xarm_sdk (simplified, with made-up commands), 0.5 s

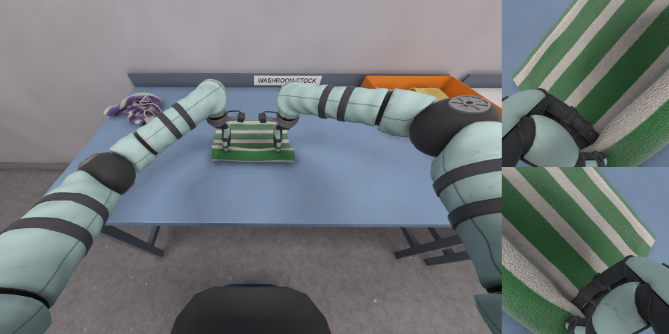R 604 -95 841, -43 1 -90, 90 -2 -43, 7, tips 13 29 104, 18 49 105, 3 49 105. L 608 88 842, -43 0 -90, -90 2 43, 11, tips 13 -26 105, 18 -48 105, 3 -50 105. Base. Head 0 40. Camera 193 0 1277, 60 0 -80, 0 -100 0
right.set_servo_cartesian([604.4, -95.2, 841.4, -154.4, 0.1, 88.7])
right.set_gripper_position(79)
right.move_thumb(13.1, 28.7, 103.8)
right.move_index(17.7, 48.7, 105.1)
right.move_middle(3.3, 48.8, 104.8)
left.set_servo_cartesian([608.5, 87.7, 841.8, 154.4, -0.2, -91.1])
left.set_gripper_position(115)
left.move_thumb(13.2, -25.7, 104.8)
left.move_index(17.5, -48.2, 105.1)
left.move_middle(3.5, -50.2, 104.8)
base.move(0.0, 0.0, 0.0)
head.move(0.0, 40.1)

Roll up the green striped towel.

right.set_servo_cartesian([624.4, -95.0, 830.6, -147.2, 0.1, 88.7])
right.set_gripper_position(78)
right.move_thumb(13.2, 28.9, 103.8)
right.move_index(17.7, 48.8, 105.1)
right.move_middle(3.0, 48.6, 105.0)
left.set_servo_cartesian([627.9, 87.5, 830.7, 147.3, 0.1, -91.1])
left.set_gripper_position(90)
left.move_thumb(13.2, -27.9, 104.2)
left.move_index(17.5, -47.4, 104.9)
left.move_middle(3.5, -49.7, 104.6)
base.move(-0.1, 0.0, 0.0)
